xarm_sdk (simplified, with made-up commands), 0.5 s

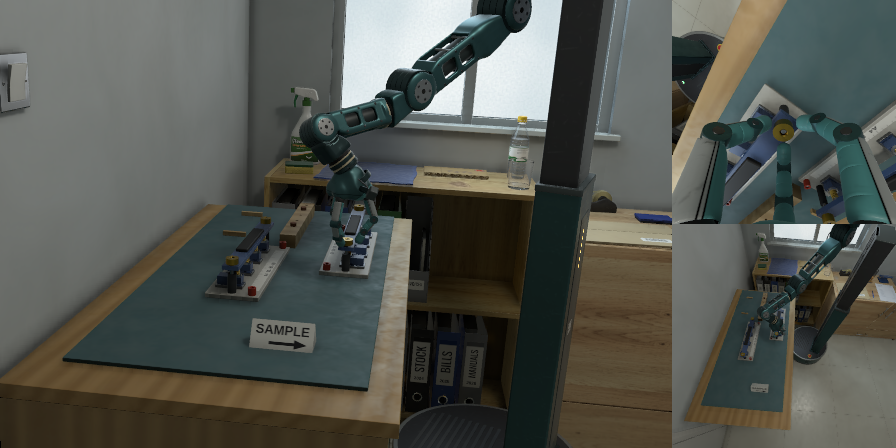R 265 445 948, 0 -1 -100, 89 45 -1, 34, tips 0 -25 152, 22 13 153, -22 13 152. Base. Camera -368 1832 1409, 41 -87 -27, -90 -44 5
arm.set_servo_cartesian([265.2, 445.0, 948.2, -179.7, 0.2, 116.6])
arm.set_gripper_position(198)
arm.move_thumb(0.0, -25.2, 152.1)
arm.move_index(22.3, 12.9, 152.7)
arm.move_middle(-22.2, 12.8, 152.1)
base.move(0.0, 0.0, 0.0)

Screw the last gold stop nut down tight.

arm.set_servo_cartesian([265.2, 445.2, 947.0, -179.7, 0.2, 116.6])
arm.set_gripper_position(44)
arm.move_thumb(0.0, -17.3, 150.9)
arm.move_index(13.9, 8.3, 150.7)
arm.move_middle(-14.0, 8.0, 151.0)
